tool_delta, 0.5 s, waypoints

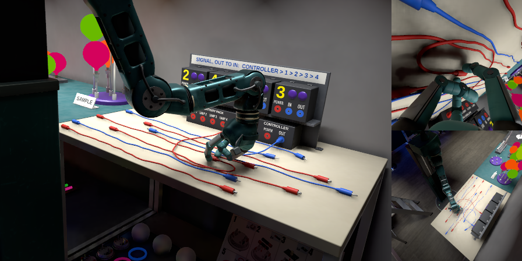R 89 357 900, -44 82 36, -63 -57 52, 32, tips 0 30 107, 19 11 152, -19 11 152. Base. Camera 367, 2 29 96, 100 -8 0

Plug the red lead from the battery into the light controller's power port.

R500500500500500500487t500500500i470483482m530483481 B500500500
